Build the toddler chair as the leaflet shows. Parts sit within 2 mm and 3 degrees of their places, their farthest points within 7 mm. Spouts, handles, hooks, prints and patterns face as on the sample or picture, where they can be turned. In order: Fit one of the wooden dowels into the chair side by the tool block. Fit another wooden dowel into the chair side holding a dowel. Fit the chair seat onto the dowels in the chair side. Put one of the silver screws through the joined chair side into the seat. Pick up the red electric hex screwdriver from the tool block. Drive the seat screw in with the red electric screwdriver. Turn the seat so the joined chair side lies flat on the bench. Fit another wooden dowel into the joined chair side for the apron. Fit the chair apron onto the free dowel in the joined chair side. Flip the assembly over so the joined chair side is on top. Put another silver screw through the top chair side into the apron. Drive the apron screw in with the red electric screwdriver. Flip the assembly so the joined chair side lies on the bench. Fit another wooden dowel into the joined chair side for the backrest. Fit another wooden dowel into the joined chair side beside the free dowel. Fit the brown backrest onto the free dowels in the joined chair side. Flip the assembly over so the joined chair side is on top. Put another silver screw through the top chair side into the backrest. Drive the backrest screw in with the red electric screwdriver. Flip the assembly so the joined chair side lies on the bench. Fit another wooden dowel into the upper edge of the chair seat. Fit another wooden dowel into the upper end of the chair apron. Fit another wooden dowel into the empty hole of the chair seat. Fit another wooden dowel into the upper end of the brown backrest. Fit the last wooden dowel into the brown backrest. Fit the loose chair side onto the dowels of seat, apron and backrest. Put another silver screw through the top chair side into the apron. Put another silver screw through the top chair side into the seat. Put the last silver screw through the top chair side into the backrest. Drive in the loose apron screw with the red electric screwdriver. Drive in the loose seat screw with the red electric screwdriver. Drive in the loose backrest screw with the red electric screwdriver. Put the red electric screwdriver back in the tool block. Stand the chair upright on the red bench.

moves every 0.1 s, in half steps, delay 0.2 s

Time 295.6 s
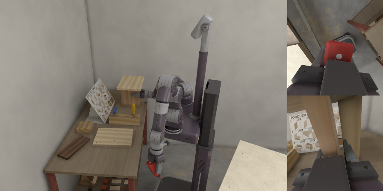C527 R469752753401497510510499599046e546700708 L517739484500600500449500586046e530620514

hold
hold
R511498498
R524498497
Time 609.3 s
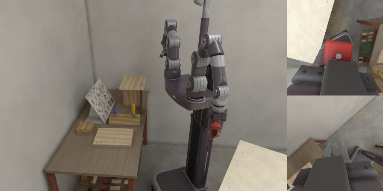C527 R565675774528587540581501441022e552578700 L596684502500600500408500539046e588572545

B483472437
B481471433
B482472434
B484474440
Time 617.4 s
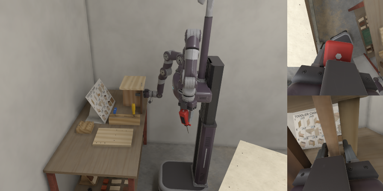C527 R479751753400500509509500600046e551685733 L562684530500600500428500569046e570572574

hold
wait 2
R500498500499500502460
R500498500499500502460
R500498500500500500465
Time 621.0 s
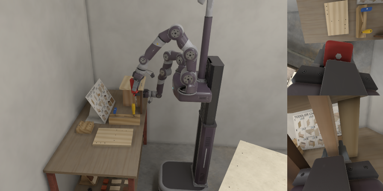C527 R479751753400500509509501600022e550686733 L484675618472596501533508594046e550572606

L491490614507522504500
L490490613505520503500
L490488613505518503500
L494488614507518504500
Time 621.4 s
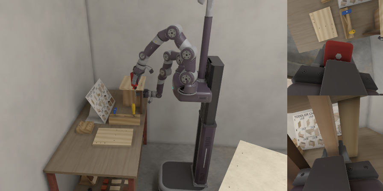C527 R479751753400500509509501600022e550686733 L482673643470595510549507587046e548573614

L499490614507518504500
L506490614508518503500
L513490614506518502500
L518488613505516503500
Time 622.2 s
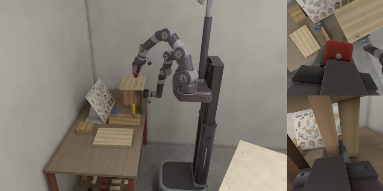C527 R479751753400500509509501600022e550685733 L484670693471593523569504572046e543582635

L536500586506514502500
L527508564504510501500
L518512541504506501500
L511512519
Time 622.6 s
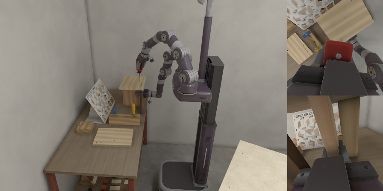C527 R479751753400500509509501600022e550685733 L491670715473592529577503564046e543588646

L504508505
L501502498
hold
hold
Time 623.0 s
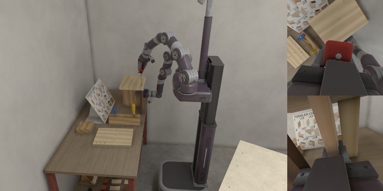C527 R479751753400500509509501600022e550685733 L494673721474591531579502562046e544591649

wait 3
L502496497
L503496495
hold
hold
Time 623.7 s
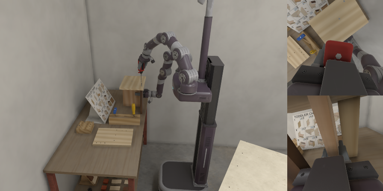C527 R479751753400500509509501600022e550685733 L494673721474591531579502562046e543591649

L501496498
hold
R501498498 L503498499
L503498502
L504500505
L504502508
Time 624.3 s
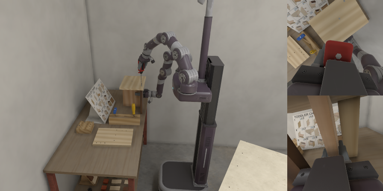C527 R479751753400500509509501600022e550685733 L494674721474591531579502562046e543591649

L506504509
L506502509
L504500505
L503500502
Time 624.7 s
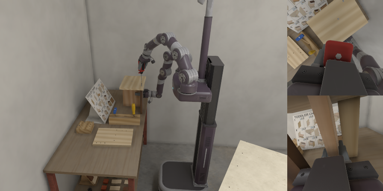C527 R479751753400500509509501600022e550685733 L494675723474591531578502562046e543593651

hold
hold
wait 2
L501498498
L503500499
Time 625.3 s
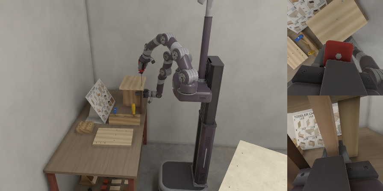C527 R479751753400500509509501600022e550685733 L495676724474591531579502562046e543594652

L503502499
L502502501
L500504500
L500504500
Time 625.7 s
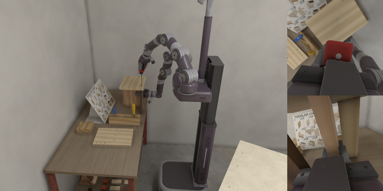C527 R479751753400500509509501600022e550685733 L495677724474591531579502562046e543594652

L502502501
L503504499
L501506498
L502508497
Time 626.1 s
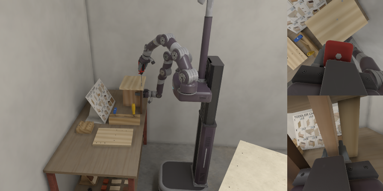C527 R479751753400500509509501600022e550686733 L494677725473591531578502562046e543595653

L502510497
L502512497
L499508497
hold
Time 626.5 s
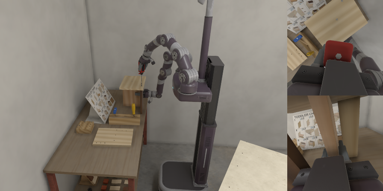C527 R479751753400500509509501600022e550686733 L494678725473591532578501562046e543595653

L502508497
L502508497
hold
L501508496
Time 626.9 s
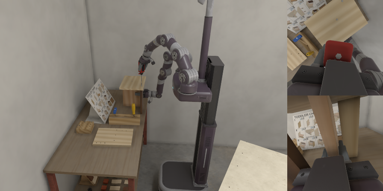C527 R479751753400499509509501600022e550686733 L494678725473591532578501562046e543596653

L501508496
L501508496
hold
L501508496
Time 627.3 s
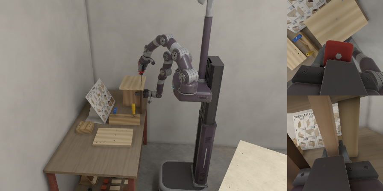C527 R479751753400499509509501600022e550686733 L494679725474591532578501563046e543596653

hold
hold
hold
hold
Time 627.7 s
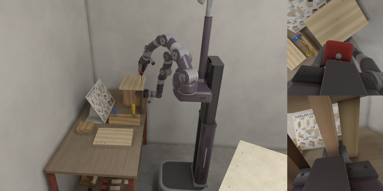C527 R479751753400499509509501600022e550686733 L494679725474591532578501563046e543596653

L501504496
hold
hold
hold
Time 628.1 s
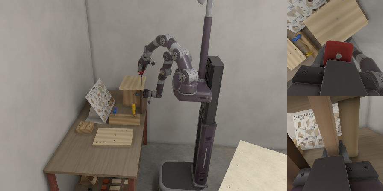C527 R479751753400499509509501600022e550686733 L494680725474591532578501563046e543596653

hold
hold
hold
hold
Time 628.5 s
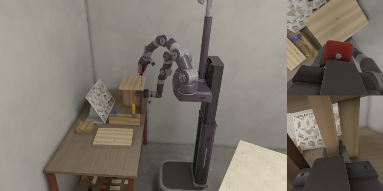C527 R479751753400499509509501600022e550686733 L494680725474591532578500563046e542596653

L501498498
hold
hold
hold
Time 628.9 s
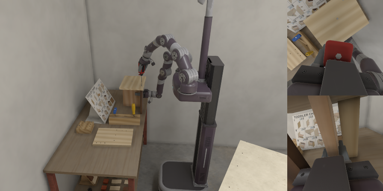C527 R479751753400499509509501600022e550686733 L494680725474591531578501563046e542597654

hold
hold
hold
hold
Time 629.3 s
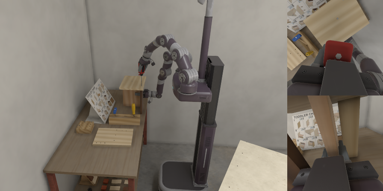C527 R479751753400499510510501600022e550686732 L494681725474591531578501563046e542597654

hold
hold
hold
L502496497
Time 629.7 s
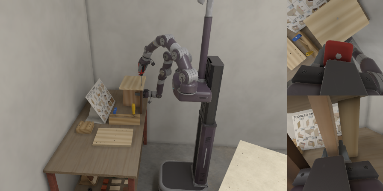C527 R479751753400499510510501600022e550686732 L494681725474591531578501563046e542597654

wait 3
L502498497
hold
L502500497
hold
hold
L502502497
hold
hold
L501504498
hold
hold
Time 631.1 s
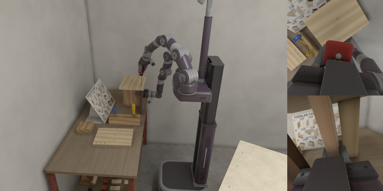C527 R479751753400499510510501600022e550686732 L494681725473591532578501563046e542597654

L502506497
hold
hold
L501508498
hold
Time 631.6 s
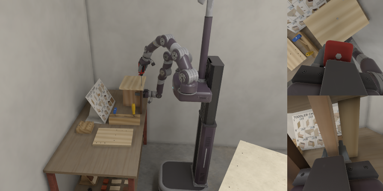C527 R479751753400499510510501600022e550686732 L494681725473591532578501563046e542597654

L501510498
hold
hold
L502512497
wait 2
L501514498
hold
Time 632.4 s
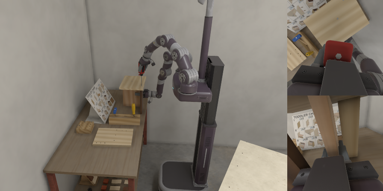C527 R479751753400500510510501600022e550686732 L494681725473591532578501563046e542597654

hold
L501514498
L501516498
hold
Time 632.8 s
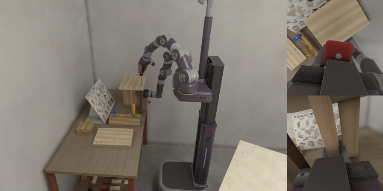C527 R479751753400500510510501600022e550686732 L494681725473591531578501563046e542597654

hold
L501516498
hold
L501516498
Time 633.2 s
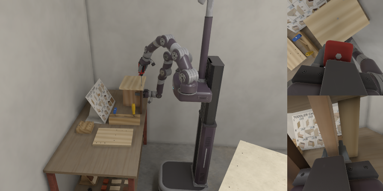C527 R479751753400500510510501600022e550686732 L494681725473591531577501563046e542597654

hold
L502516497
L502516497
L501516498
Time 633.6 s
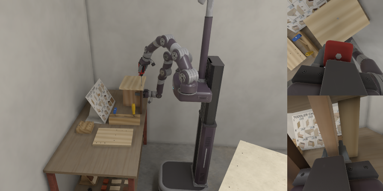C527 R479751753400500510510501600022e550686732 L494681725473591531577501563046e542597654

L501516498
L501516498
L501516498
L501516498
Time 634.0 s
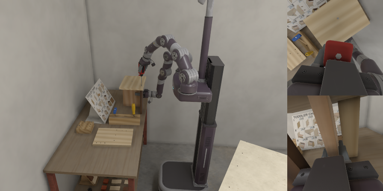C527 R479751753401500510510501599022e550686732 L494682725473591531577501564046e542597654

L501516498
L502516497
L502516497
L501516498
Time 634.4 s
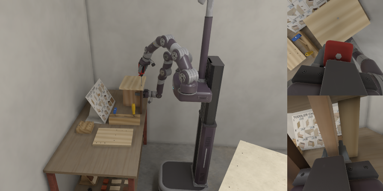C527 R479751753401500510510501599022e550686732 L494682725473591531577501564046e542598654

L501516498
L501516498
hold
L501516498
